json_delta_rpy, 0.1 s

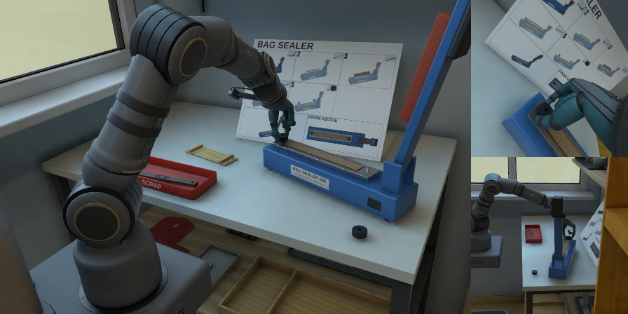R 557 -59 87, 0 0 -100, 99 -13 0, 16, tips 13 18 105, 13 57 105, 6 37 63. Base. Camera -280 -479 484, 75 50 -43, 53 -85 -7

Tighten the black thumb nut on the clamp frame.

{"arm": {"position": {"x": 0.5, "y": -0.1, "z": -0.7}, "rotation": {"roll": 0.1, "pitch": 0.2, "yaw": -4.6}, "grip": 0.16, "thumb": {"thumb_x": 0.2, "thumb_y": 4.4, "thumb_z": -0.9}, "index": {"index_x": 0.4, "index_y": -1.5, "index_z": -0.9}, "middle": {"middle_x": 0.0, "middle_y": 0.0, "middle_z": -1.1}}}
